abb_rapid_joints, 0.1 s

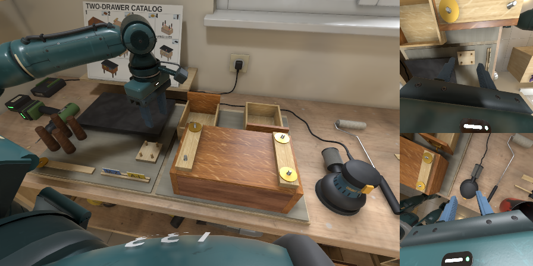R joints 105 49 -89 88 103 -85 -11, 534 -226 311, 18 24 -95, 79 -61 -1, 44. L joints 89 70 -83 114 92 -96 -47, 406 318 210, 1 0 -100, -100 3 -1, 52. Torso joints 492. Base. Head 26 45. Camera 102 36 542, 63 31 -71, 44 -90 0
T_ROB_R: MoveAbsJ [105.0,49.0,-89.3,88.3,103.4,-85.3,-11.5], vmax, fine, tool0;
T_ROB_R: g_MoveTo 44.4;
T_ROB_L: MoveAbsJ [89.0,69.6,-82.7,113.7,92.2,-95.5,-47.4], vmax, fine, tool0;
T_ROB_L: g_MoveTo 51.6;
Set_torso [491.6];
Set_base [0.0,0.0,0.0];
Set_head [26.1,45.1];

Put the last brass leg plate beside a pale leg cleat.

T_ROB_R: MoveAbsJ [104.9,49.0,-89.3,88.4,103.4,-85.2,-11.5], vmax, fine, tool0;
T_ROB_L: MoveAbsJ [88.2,76.1,-83.2,115.8,91.6,-94.9,-42.3], vmax, fine, tool0;
Set_base [-0.1,0.2,0.0];
